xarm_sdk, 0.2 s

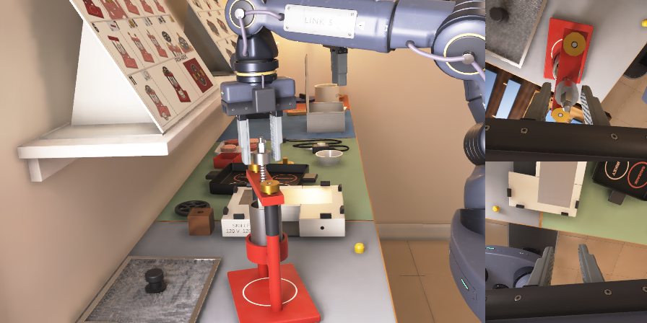R 401 -247 319, 0 0 -100, 26 -97 0, 32. L 538 188 265, 0 0 -100, -93 -38 0, 39. Base. Camera 430 1012 500, 16 -95 -28, -99 -15 -7
right.set_servo_cartesian([401.2, -247.4, 319.0, 179.9, 0.1, 14.9])
right.set_gripper_position(249)
left.set_servo_cartesian([537.7, 188.3, 265.2, -179.9, 0.1, -67.8])
left.set_gripper_position(303)
base.move(0.0, 0.0, 0.0)

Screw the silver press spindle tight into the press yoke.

right.set_servo_cartesian([401.2, -247.3, 319.1, 179.9, 0.0, 14.9])
left.set_servo_cartesian([537.9, 188.3, 265.6, -179.9, 0.2, -40.3])
base.move(-0.1, -0.1, 0.0)
